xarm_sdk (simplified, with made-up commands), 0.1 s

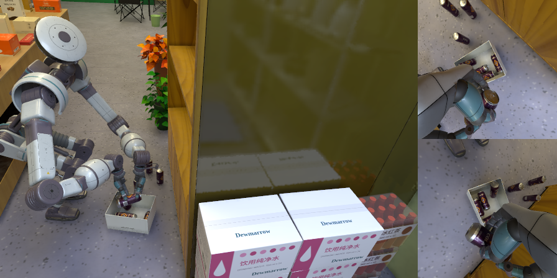R 497 -284 363, 40 -60 -70, -13 72 -69, 48, tips 21 28 153, 30 96 155, 6 95 154. L 564 -269 362, -17 -73 -66, 11 -68 73, 50, tips 21 -22 153, 30 -92 155, 6 -93 154. Base. Camera 804 -1531 1657, 11 82 -56, 99 -8 7
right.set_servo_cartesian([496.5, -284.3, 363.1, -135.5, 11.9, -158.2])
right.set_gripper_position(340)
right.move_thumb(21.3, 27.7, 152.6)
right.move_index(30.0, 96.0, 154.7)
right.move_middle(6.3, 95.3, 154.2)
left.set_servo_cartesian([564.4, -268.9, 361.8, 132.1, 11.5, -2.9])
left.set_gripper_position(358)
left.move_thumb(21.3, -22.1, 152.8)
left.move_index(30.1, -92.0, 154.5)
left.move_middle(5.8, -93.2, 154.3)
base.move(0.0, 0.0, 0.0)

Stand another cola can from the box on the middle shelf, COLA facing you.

right.set_servo_cartesian([496.5, -284.3, 365.1, -135.4, 12.0, -158.2])
right.set_gripper_position(238)
right.move_thumb(22.3, 34.7, 151.6)
right.move_index(30.0, 91.0, 154.7)
right.move_middle(6.3, 92.3, 154.2)
left.set_servo_cartesian([564.4, -268.8, 363.8, 132.2, 11.5, -2.8])
left.set_gripper_position(251)
left.move_thumb(24.2, -52.9, 145.8)
left.move_index(29.7, -72.5, 150.5)
left.move_middle(6.0, -81.7, 151.5)
base.move(0.0, -0.1, 0.0)
